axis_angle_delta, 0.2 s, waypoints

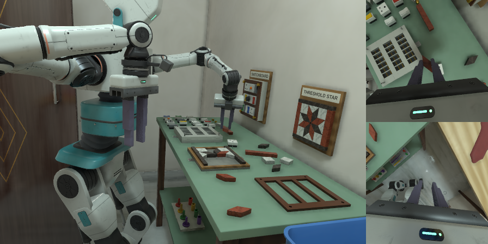R 300 -330 181, 0 -1 -100, -25 -97 1, 33. L 462 298 88, -5 39 -92, 99 15 1, 26. Base. Camera 593 -890 392, -27 93 -25, 95 30 6

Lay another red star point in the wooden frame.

right position: 0.0 0.0 0.0; rotation: 0.98 0.19 0.02 0.1
left position: -1.8 -5.7 0.0; rotation: -0.11 0.03 0.99 4.5; gripper: 0.0
base: 0.0 0.0 0.0
